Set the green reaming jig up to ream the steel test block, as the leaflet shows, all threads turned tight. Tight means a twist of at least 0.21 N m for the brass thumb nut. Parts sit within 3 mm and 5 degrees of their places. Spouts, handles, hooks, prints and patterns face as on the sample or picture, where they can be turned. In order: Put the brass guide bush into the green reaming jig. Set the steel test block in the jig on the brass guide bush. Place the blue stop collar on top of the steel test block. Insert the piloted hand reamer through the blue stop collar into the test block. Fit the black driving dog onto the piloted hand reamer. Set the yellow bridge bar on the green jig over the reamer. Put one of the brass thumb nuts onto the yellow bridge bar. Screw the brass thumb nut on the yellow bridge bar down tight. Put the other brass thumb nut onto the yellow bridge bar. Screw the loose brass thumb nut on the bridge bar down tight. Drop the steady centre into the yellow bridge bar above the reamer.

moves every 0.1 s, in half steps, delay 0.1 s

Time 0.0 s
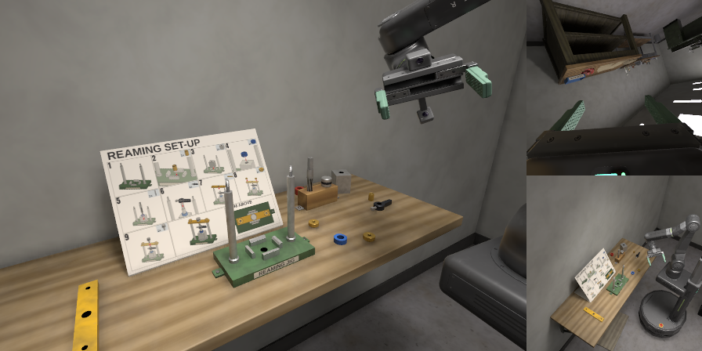C521 R558514348472522407591475466110e625437355

hold
B499502496
B495507487
B490513475
B484520462
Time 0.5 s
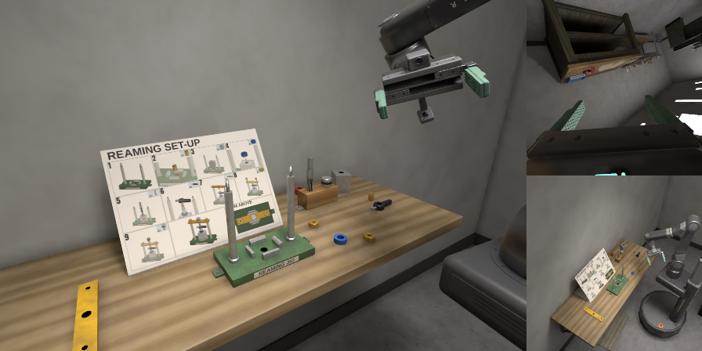C521 R557514348469522407590475464110e624437354

B480527451
B477532442
B475536435
B474539429
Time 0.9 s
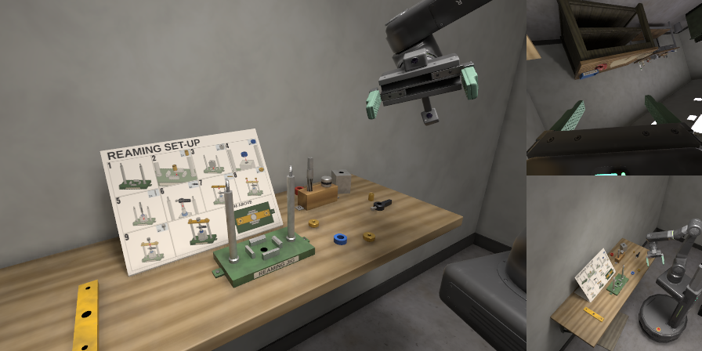C521 R551514347455522413583475450110e619437343

B473541425
B472541424
B472540426
B473538429
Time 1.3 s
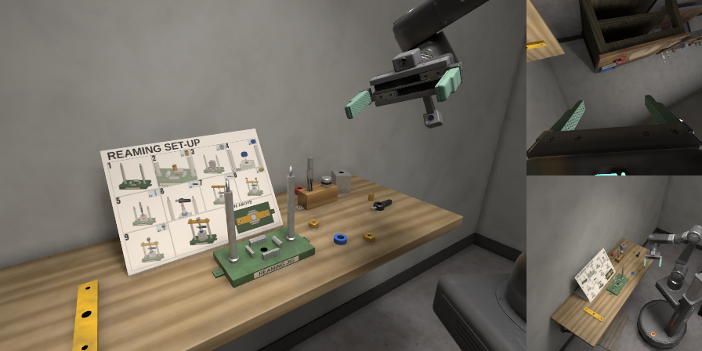C521 R542514347437522426570475433110e608437329

B475535435
B478531443
B482526452
B486520463
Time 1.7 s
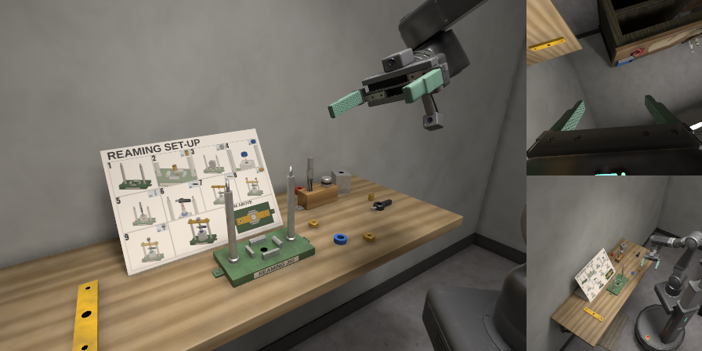C521 R534514349424522439556475421110e595437318

B490513475
B495506488
hold
hold
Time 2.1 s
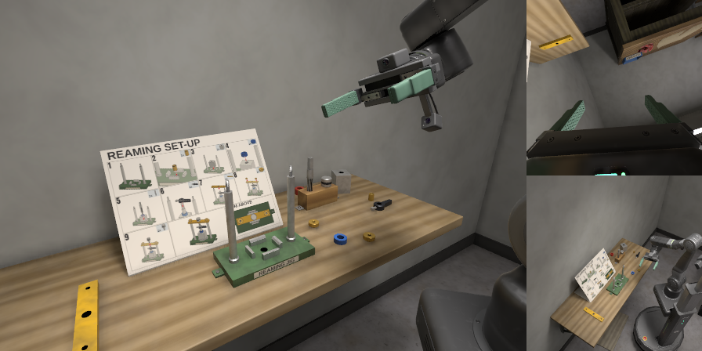C521 R532514350420522444551475418110e589437315

hold
R500500500
hold
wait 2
R500506500e500506500
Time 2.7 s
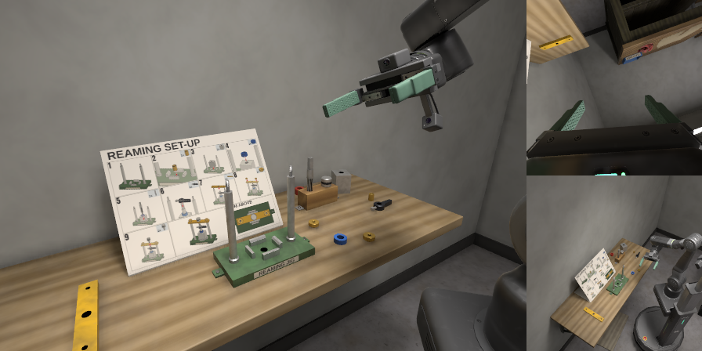C521 R532514350420522444551475418110e589437315

R500516500e500516500
R502526501e501526498
R502534499e501536498
R501540498e500540500
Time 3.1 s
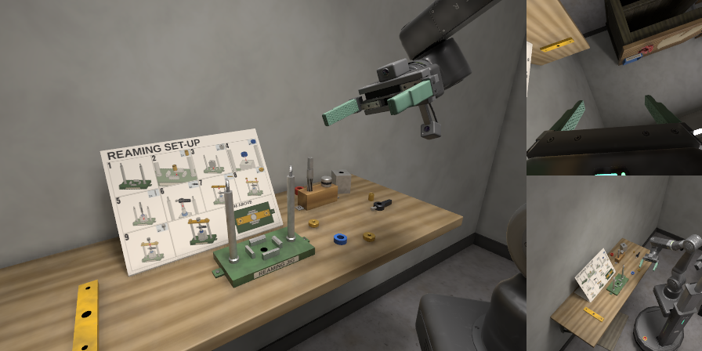C521 R532519351420522444551475418110e589440315

R500548500e498540508
R500548500e498540508
R502546501e499540504
R502542501e499542502
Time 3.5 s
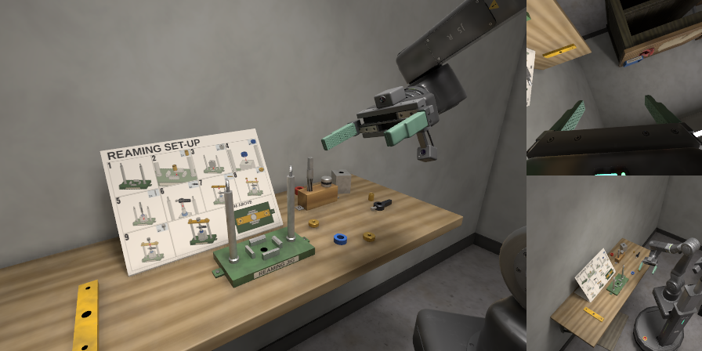C521 R532529350420522444551475418110e589449316

R500540500e500542500
R500536500e501542496
R501538498e501542498
R501542498e499540502
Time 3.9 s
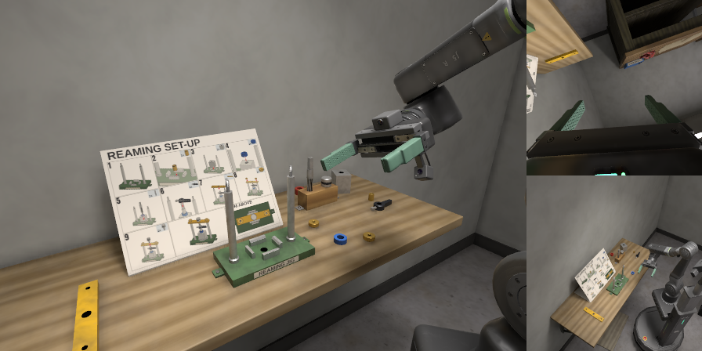C521 R532538350420522444551475418110e589458316

R500542500e499540502
R502538501e501540498
R502538501e500540500
R500538500e500540500
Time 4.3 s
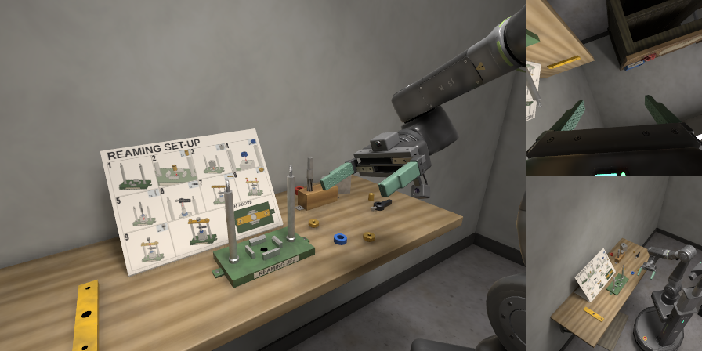C521 R532547350420522444551475418110e589467316

R500540500e500540500
R500538500e501540498
R502538501e501540498
R502540499e501540498
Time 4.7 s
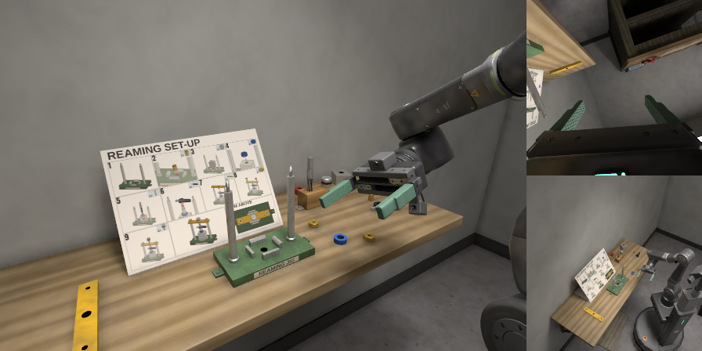C521 R532555351420522444551475418110e589476316

R501542498e500540500
R500538500e501540498
R500538500e500540500
R500540500e500540500
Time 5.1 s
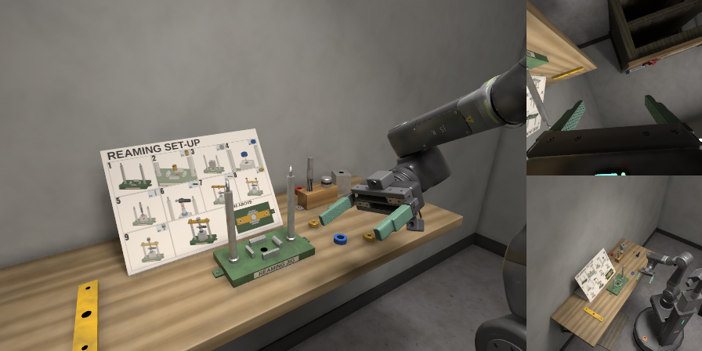C521 R532564350420522444551475418110e589485316

R500540500e500540500
R502536501e501540496
R502528501e503540489
R500518500e503530489
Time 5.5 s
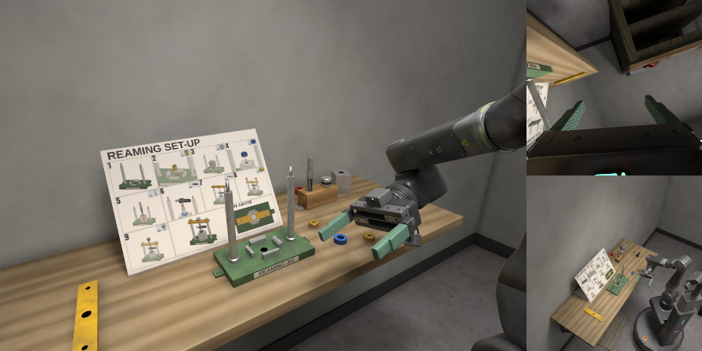C521 R532573351420522444551475418110e589493316

R501508498
hold
hold
hold
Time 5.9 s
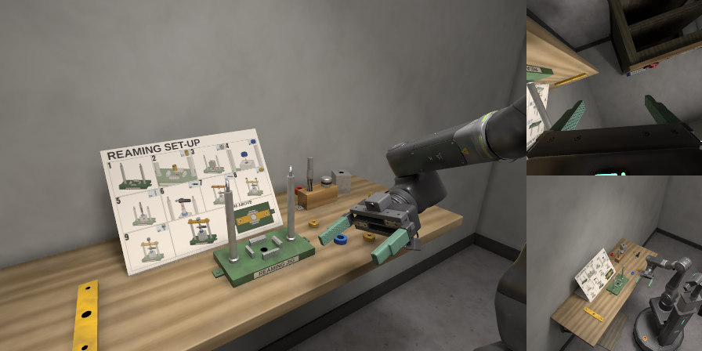C521 R532574350420522444551475418110e589497315

hold
R503502503511496499500
R505502506523490499500
R507502511539486497500
R512504516549482498500
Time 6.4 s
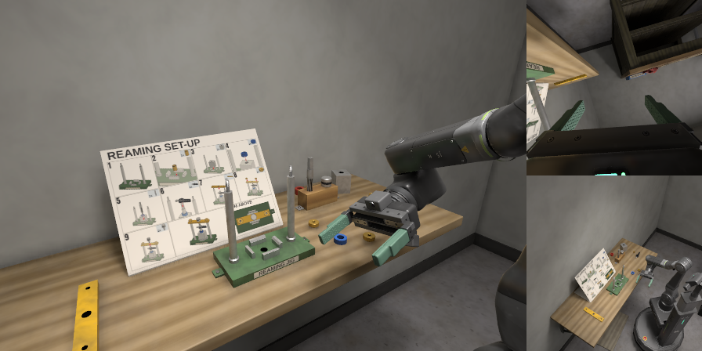C521 R533574351422527443554481418110e590497313

R513500521553478497500
R513496525556476496500
R514492529557476496500
R515488532557476498500
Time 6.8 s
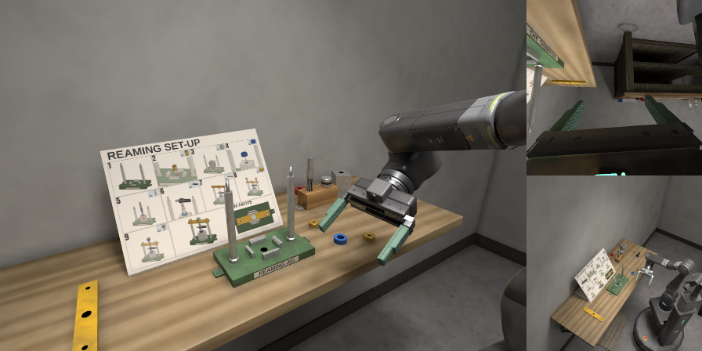C521 R535574355432551447566511426110e592497307

R517482534555474498500
R516478536556472496500
R517472541556472496500
R517468541556472496500
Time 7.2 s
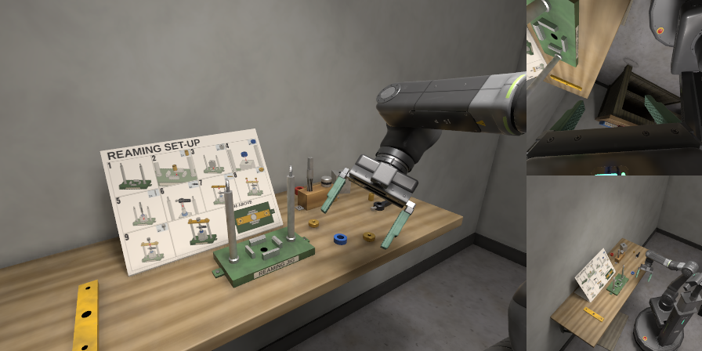C521 R539571363442572461579537451110e595498300

R519462541556472496500
R519458541554472493500
R518452543552472493500
R521448542553472491500
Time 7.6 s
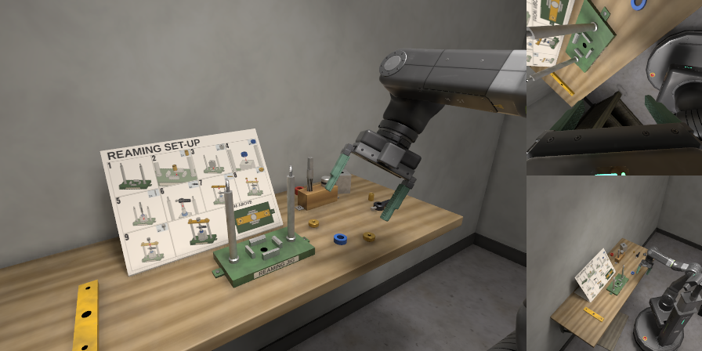C521 R543562372452586483588547488110e599499294

R523446540553472489500
R524442539552474488500
R526440539550474486500
R530442538549474483500
